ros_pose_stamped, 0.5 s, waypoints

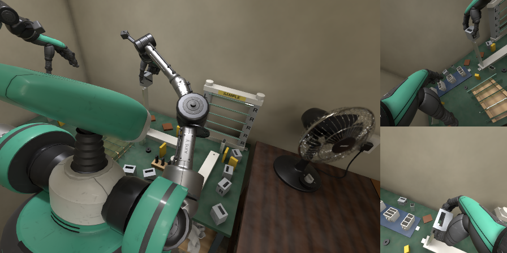R 606 188 361, 1 35 -94, 100 -2 0, 46, tips 15 17 125, 24 78 125, 7 78 125, -10 43 56, -22 41 51. L 379 417 411, 0 0 -100, -100 0 0, 96, tips 15 12 123, 21 -106 124, 4 -106 125, -13 -107 122, -28 -104 102. Base. Camera -83 -297 721, 75 25 -62, 39 -92 10
right_pose: {position: {x: 0.6057, y: 0.1876, z: 0.3612}, orientation: {x: -0.702, y: -0.690, z: -0.127, w: 0.123}}
right_gripper: {position: 0.0456}
right_thumb: {thumb_x: 0.0152, thumb_y: 0.0171, thumb_z: 0.1246}
right_index: {index_x: 0.0240, index_y: 0.0775, index_z: 0.1254}
right_middle: {middle_x: 0.0070, middle_y: 0.0778, middle_z: 0.1254}
right_ring: {ring_x: -0.0101, ring_y: 0.0431, ring_z: 0.0559}
right_little: {little_x: -0.0216, little_y: 0.0414, little_z: 0.0512}
left_pose: {position: {x: 0.3786, y: 0.4167, z: 0.4112}, orientation: {x: 0.707, y: -0.707, z: 0.000, w: 0.000}}
left_gripper: {position: 0.0960}
left_thumb: {thumb_x: 0.0150, thumb_y: 0.0120, thumb_z: 0.1231}
left_index: {index_x: 0.0211, index_y: -0.1057, index_z: 0.1242}
left_middle: {middle_x: 0.0040, middle_y: -0.1062, middle_z: 0.1253}
left_ring: {ring_x: -0.0126, ring_y: -0.1069, ring_z: 0.1215}
left_little: {little_x: -0.0281, little_y: -0.1044, little_z: 0.1022}
base: {forward: 0.0000, left: 0.0000, turn_left: 0.000}

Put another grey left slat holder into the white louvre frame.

right_pose: {position: {x: 0.6054, y: 0.1871, z: 0.1654}, orientation: {x: -0.701, y: -0.690, z: -0.127, w: 0.126}}
right_gripper: {position: 0.0311}
right_thumb: {thumb_x: 0.0189, thumb_y: 0.0564, thumb_z: 0.1115}
right_index: {index_x: 0.0217, index_y: 0.0558, index_z: 0.1204}
right_middle: {middle_x: 0.0061, middle_y: 0.0570, middle_z: 0.1185}
right_ring: {ring_x: -0.0104, ring_y: 0.0425, ring_z: 0.0560}
right_little: {little_x: -0.0212, little_y: 0.0413, little_z: 0.0512}
left_pose: {position: {x: 0.3783, y: 0.4171, z: 0.4115}, orientation: {x: 0.707, y: -0.707, z: 0.000, w: 0.000}}
